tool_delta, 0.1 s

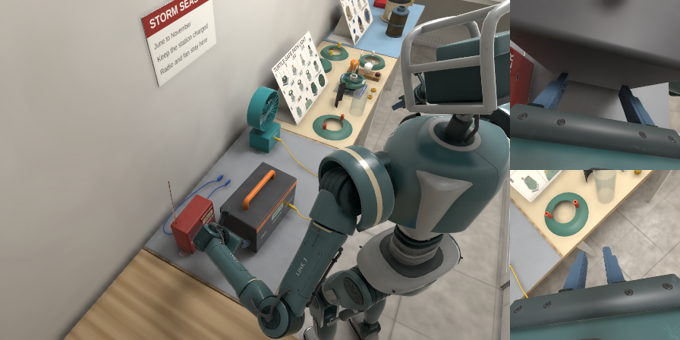R 572 817 1081, -26 82 51, 88 -1 47, 26. L -69 979 581, 34 80 50, 82 0 -57, 80. Base. Camera 1053, 0 74 67, 100 1 0

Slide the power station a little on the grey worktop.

R500503503500500500500 L513501508501506499500 B500500500
